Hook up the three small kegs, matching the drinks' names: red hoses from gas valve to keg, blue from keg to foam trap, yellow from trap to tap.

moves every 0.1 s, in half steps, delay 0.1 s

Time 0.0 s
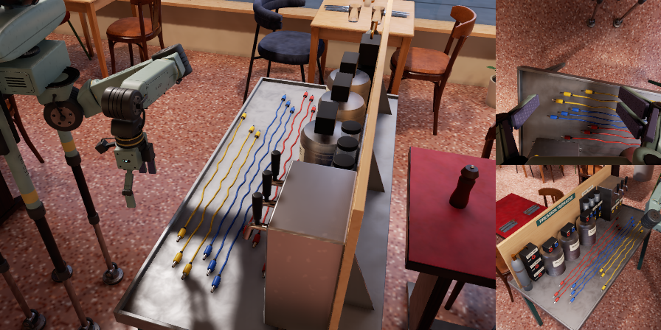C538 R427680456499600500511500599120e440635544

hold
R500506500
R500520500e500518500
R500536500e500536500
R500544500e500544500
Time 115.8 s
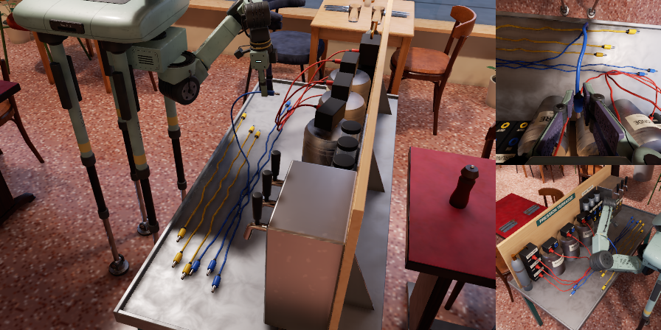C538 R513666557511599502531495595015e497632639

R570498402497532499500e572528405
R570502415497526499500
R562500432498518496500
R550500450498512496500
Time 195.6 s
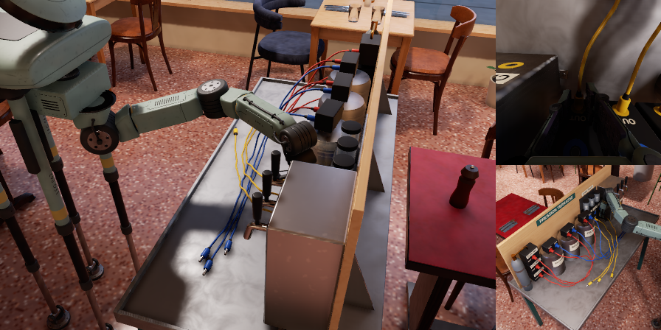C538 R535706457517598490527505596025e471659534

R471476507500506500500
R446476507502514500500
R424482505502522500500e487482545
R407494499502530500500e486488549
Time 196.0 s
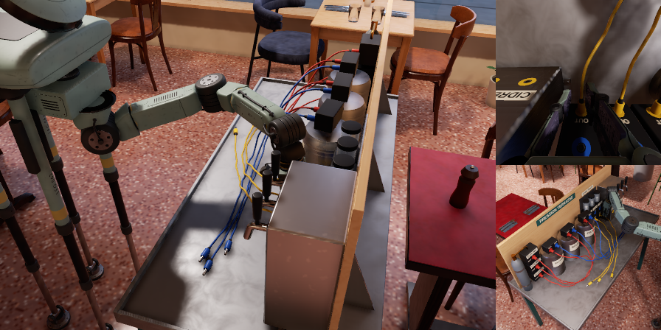C538 R526702458516598489535505594025e470657539

R396504497502540500500e487498547
R395510491502546500500e491504534
R402512484504550499500e495508521
R411514478504554499500e500510510
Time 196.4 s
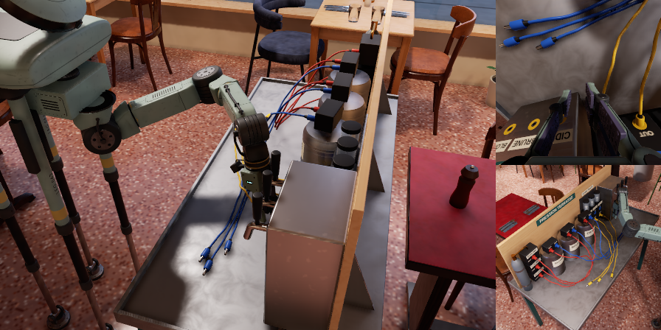C538 R504702457514598486562502579025e467656549

R419516475504556499500e504512499
R420516473502556500500e506516497
R424514472502556500500e507514491
R426514472502556498500
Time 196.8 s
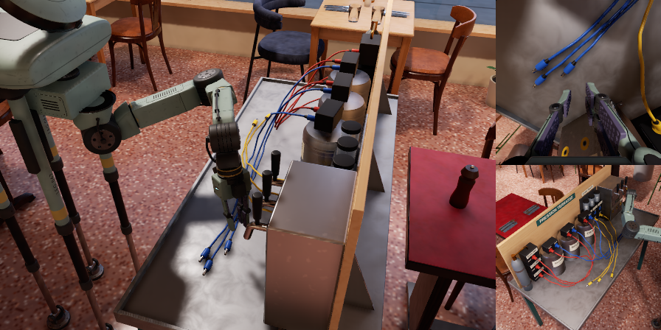C538 R486705451509598483589499546025e467658550

R428514471502556498500
R434516468502558498500
R450514466500556498500e511516470
R467514461500552498500e511512466
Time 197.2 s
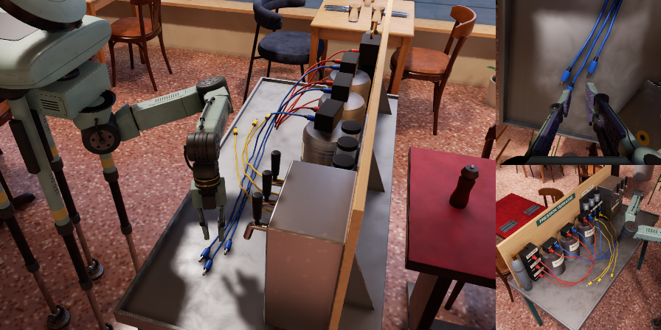C538 R470709443504598481600496500025e470663544

R481512459499550496500
R496510464497540496500
R502506473498528498500
R504504485500516500500
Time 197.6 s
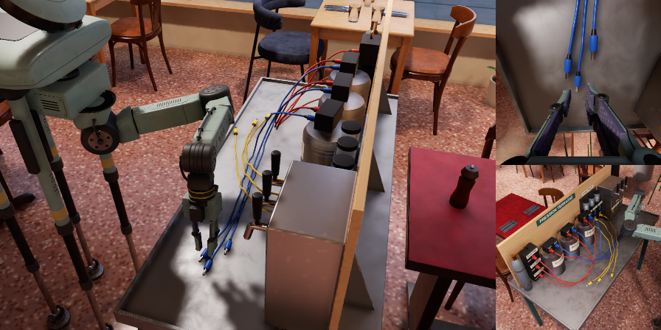C538 R468711436500598480596494471025e472665538

R503502493500508500500
hold
hold
R500500500500500500500
hold
